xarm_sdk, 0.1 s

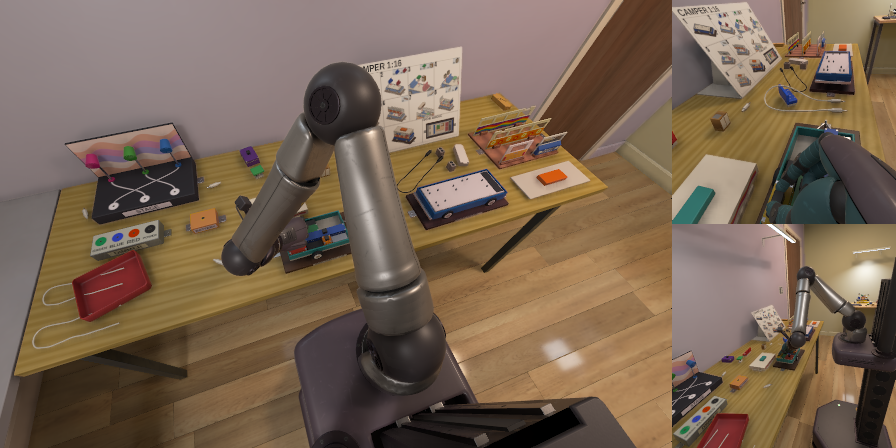R 457 115 83, 65 1 -76, 1 -100 0, 2, tips 17 35 125, 16 60 125, 7 44 66, -10 42 59, -22 41 53. Base. Camera 9 132 732, 52 -18 -83, -32 -95 0
arm.set_servo_cartesian([457.0, 115.2, 83.0, -179.9, -40.4, 0.6])
arm.set_gripper_position(22)
arm.move_thumb(16.6, 34.6, 124.7)
arm.move_index(15.8, 59.8, 125.3)
arm.move_middle(6.8, 44.5, 65.9)
arm.move_ring(-10.3, 41.6, 58.5)
arm.move_little(-21.6, 40.7, 53.1)
base.move(0.0, 0.0, 0.0)

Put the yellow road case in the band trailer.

arm.set_servo_cartesian([456.6, 115.5, 77.3, -179.9, -40.4, 0.6])
arm.set_gripper_position(0)
arm.move_thumb(17.2, 40.0, 123.3)
arm.move_index(16.6, 54.2, 123.7)
arm.move_middle(6.7, 44.5, 66.1)
arm.move_ring(-10.5, 42.0, 58.0)
arm.move_little(-21.1, 40.7, 53.2)
base.move(-0.2, 0.2, 0.0)
